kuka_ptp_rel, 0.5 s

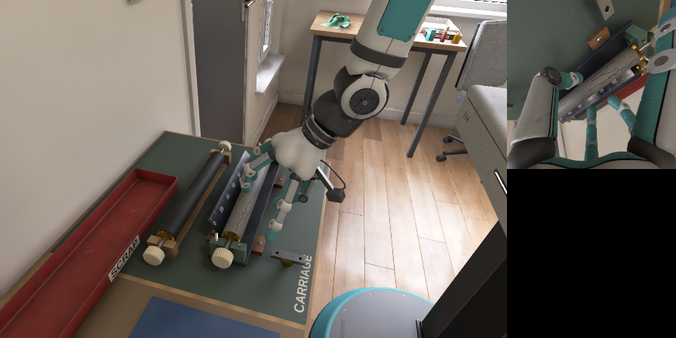R joints -8 26 144 -3 -21 12, 486 65 90, 51 9 -86, 86 -5 51, 56, tips 0 -35 146, 113 -36 129, 22 30 147, -21 29 146, -112 -36 129. Torso joints 727. Base. Camera 398 515 495, 19 -77 -61, -96 -27 4

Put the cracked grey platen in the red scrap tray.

PTP_REL {A1 2.36, A2 5.82, A3 0.86, A4 6.04, A5 -14.31, A6 -10.26}
GRIP(50.9)
SET_thumb({thumb_x 0.0, thumb_y 2.5, thumb_z 0.4})
SET_index({index_x -0.1, index_y -0.1, index_z 1.0})
SET_middle({middle_x -1.9, middle_y -2.0, middle_z 0.8})
SET_ring({ring_x 0.0, ring_y -1.3, ring_z 0.5})
SET_little({little_x 0.3, little_y -0.3, little_z 0.9})
